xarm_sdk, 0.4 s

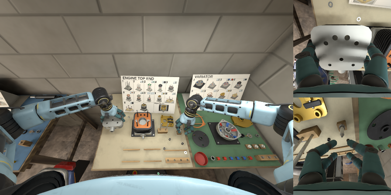R 353 -231 903, -33 9 -94, -25 -97 0, 23, tips 19 -20 131, 19 20 131, -19 19 131, -19 -20 131. L 414 211 951, 0 0 -100, 4 -100 0, 112, tips 19 65 131, 19 -69 129, -19 -68 129, -19 65 131. Base. Head 0 52. Camera 130 0 1526, 62 0 -79, 0 -100 0
right.set_servo_cartesian([353.2, -230.9, 903.4, -179.9, 20.0, -14.5])
right.set_gripper_position(176)
right.move_thumb(18.5, -19.7, 130.7)
right.move_index(18.6, 19.6, 130.7)
right.move_middle(-18.6, 19.3, 130.8)
right.move_ring(-18.6, -20.3, 130.7)
left.set_servo_cartesian([413.9, 211.0, 951.2, -179.8, -0.1, 2.2])
left.set_gripper_position(850)
left.move_thumb(18.5, 64.5, 130.9)
left.move_index(18.6, -69.1, 129.3)
left.move_middle(-18.6, -68.4, 129.1)
left.move_ring(-18.6, 65.0, 130.6)
base.move(0.0, 0.0, 0.0)
head.move(-0.1, 51.6)

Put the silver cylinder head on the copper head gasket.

right.set_servo_cartesian([353.2, -231.0, 903.2, -179.9, 19.9, -14.5])
right.move_thumb(18.5, -19.0, 130.7)
right.move_index(18.6, 19.4, 130.8)
right.move_middle(-18.6, 19.7, 130.9)
right.move_ring(-18.6, -20.7, 130.9)
left.set_servo_cartesian([412.0, 158.6, 1054.6, -179.9, 0.1, 1.7])
left.set_gripper_position(781)
left.move_thumb(18.5, 25.5, 135.3)
left.move_index(18.6, -9.2, 131.3)
left.move_middle(-18.6, -9.5, 131.1)
left.move_ring(-18.6, 7.9, 130.7)
base.move(0.1, 0.0, 0.0)
